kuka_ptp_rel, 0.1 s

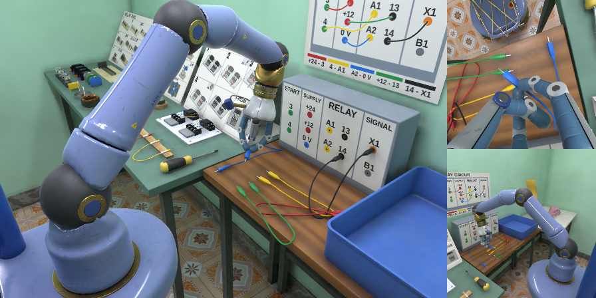R joints -7 41 3 76 2 79 -28, 534 89 97, -29 2 -96, 77 61 -22, 13, tips 0 28 100, 7 -1 142, -8 -1 142. Torso joints 467. Base. Camera -34 -523 582, 53 68 -50, 78 -62 -2

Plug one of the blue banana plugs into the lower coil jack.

PTP_REL {A1 1.42, A2 -0.85, A3 1.46, A4 0.70, A5 -1.42, A6 -1.38, A7 -7.27}
GRIP(14.0)
